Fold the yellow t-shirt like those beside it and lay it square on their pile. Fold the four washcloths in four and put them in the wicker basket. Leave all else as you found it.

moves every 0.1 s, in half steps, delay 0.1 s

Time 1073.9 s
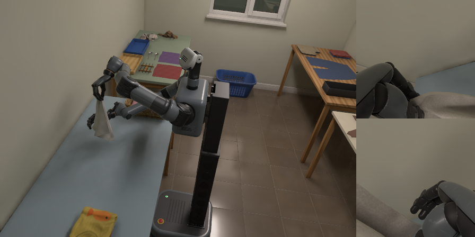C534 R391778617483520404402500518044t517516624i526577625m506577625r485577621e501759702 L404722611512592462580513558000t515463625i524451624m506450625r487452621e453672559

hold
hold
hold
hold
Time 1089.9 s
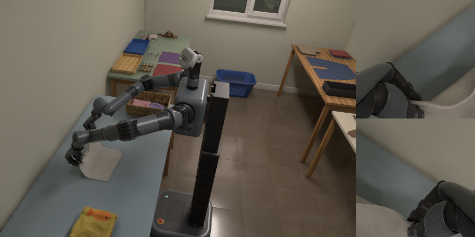C534 R387793612524596486404526513000t515540624i524553626m506551624r487547621e466728678 L380797555527596506596474486000t515463625i524451624m506450625r487452621e459700511

R472510504 L470510505500500500500
R477508503 L476508505
R480506503500500500500 L482506502
L490504502500500500500
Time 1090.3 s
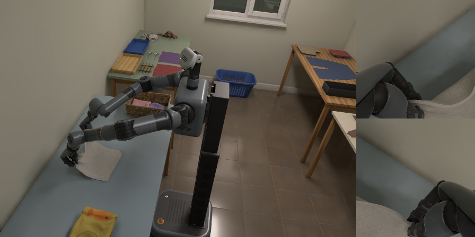C534 R382795612525596486404526513000t515540624i524553626m506551624r487547621e465728673 L374799556527596506596474486000t515463625i524451624m506450625r487452621e456703515

R497500500
hold
hold
L500498500
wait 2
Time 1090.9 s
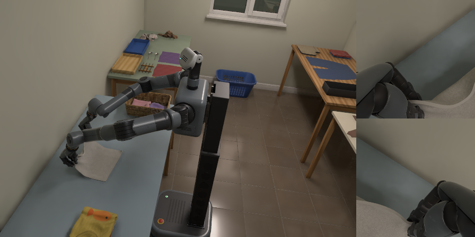C534 R381795612524596486404526513000t515540624i524553626m506551624r487547621e465728672 L374800556527596507596474486000t515463625i524451624m506450625r487452621e456703515

R506498500502502504500 L504496498499500504500
R516496498503500508500 L513494495499500510500
R527494498505500513500 L522490494500500514500e520476473
R534492496505500518500 L528488494500500517500
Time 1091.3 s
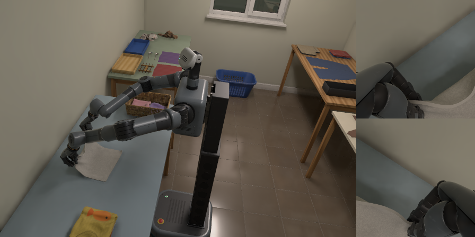C534 R384794612519597488403521514000t515540624i524553626m506551624r487547621e466729677 L376799555521598506597480486000t515463625i524451624m506450625r487452621e458701512

R540492496505500521500 L534488493501500520500
R544494495506500522500 L537492493501500523500
R546496492508500524500 L541492492502500524500
R551500490508500524500e516510529 L544492492502500527500
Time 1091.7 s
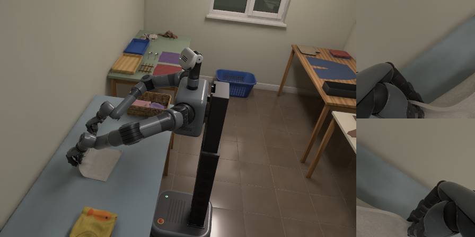C534 R393793611502600492401503515000t515540624i524553626m506551624r487547621e469731686 L383796554505600506599496486000t515463625i524451624m506450625r487452621e467701502

R555500491508500527500e516510526 L546494492504500528500
R558502491506500528500e518518522 L548496490504500531500
R559504493508500529500e516520518 L549498489504500531500
R558504491508500529500t506533484 L549500489504500531500
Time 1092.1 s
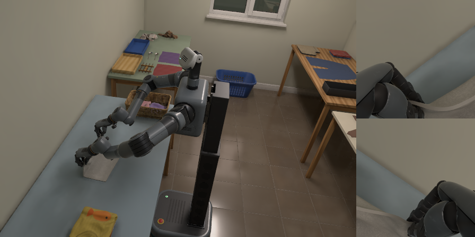C534 R404793609481598497403482514000t515540624i524553626m506551624r487547621e473734691 L393795552483598508597518486000t515463625i524451624m506450625r487452621e480707491

R555512491508502529500 L546508489502498532500
R555522491508502529500 L545518490501498531500
R552530491508500529500 L544526492502500530500
R549536492509500528500e509532481 L541532492502500530500t506465484
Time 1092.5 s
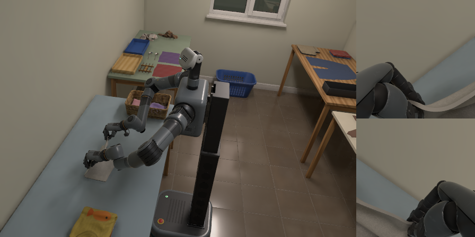C534 R415796608460591502409460514000t515540624i524553626m506551624r487547621e476741690 L402798551461592508591539486000t515463625i524451624m506450625r487452621e488713487

R545540493508502524500e508530477 L538534492502498527500
R539538493505502521500 L532534492503498523500
R535536495505502518500 L529534492502498518500
R532534495505500515500 L527534495499498516500
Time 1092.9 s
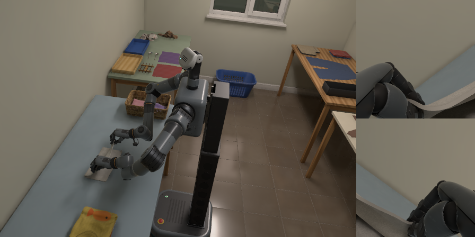C534 R424804606445583506418445513000t515540624i524553626m506551624r487547621e479748686 L409805549446584509583555488000t514463624i524451624m506450625r487452621e491720486

R528534496505500513500 L525532496500498514500
R525532496503502511500 L521530498502500513500
R520528497502502510500 L517528497502500510500e496522507
R516526498503500508500 L514524497500500508500
